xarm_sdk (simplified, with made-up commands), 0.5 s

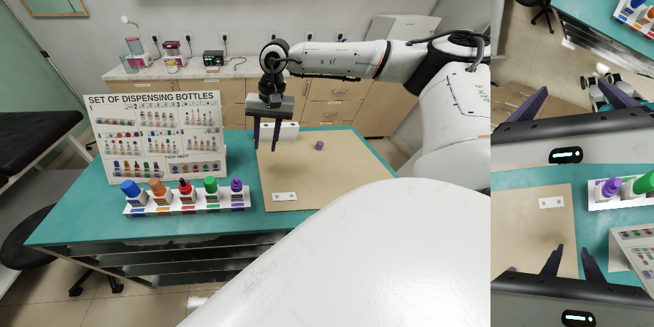R 443 -353 125, 0 0 -100, 72 69 0, 45. L 330 310 250, 0 0 -100, 0 -100 0, 128. Base. Head -36 46. Camera 135 -47 481, 56 -41 -72, -59 -81 0
right.set_servo_cartesian([442.6, -352.6, 124.8, 179.9, -0.2, 133.9])
right.set_gripper_position(299)
left.set_servo_cartesian([330.2, 310.1, 250.0, 179.9, 0.0, 0.1])
left.set_gripper_position(850)
base.move(0.0, 0.0, 0.0)
head.move(-35.9, 46.0)

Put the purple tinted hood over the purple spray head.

right.set_servo_cartesian([421.7, -475.8, 102.1, 180.2, -0.2, 135.8])
left.set_servo_cartesian([330.1, 309.9, 250.2, 180.0, 0.0, 0.1])
base.move(0.1, -0.2, 0.0)
